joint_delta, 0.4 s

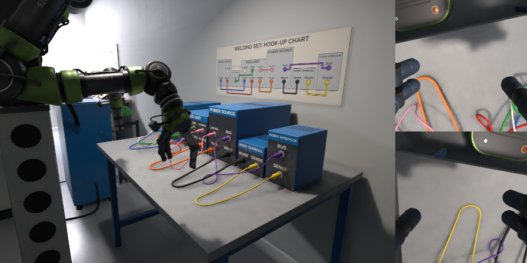R joints 4 -43 138 -36 -78 -106, 228 -290 1002, 6 3 -100, -28 96 1, 84, tips 0 -51 145, 12 50 147, -12 50 147. L joints 2 -43 138 -37 -79 -105, 228 288 1003, 6 -2 -100, 29 96 0, 84, tips 0 51 146, 12 -50 147, -12 -51 147. Torso joints 794. Base. Camera -86 -847 1230, 55 81 -22, 83 -56 0

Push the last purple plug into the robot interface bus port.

R437411522465390740501t500500500i500500500m500500500 L500500500500500500501t500500500i500500500m500500500 B500500500
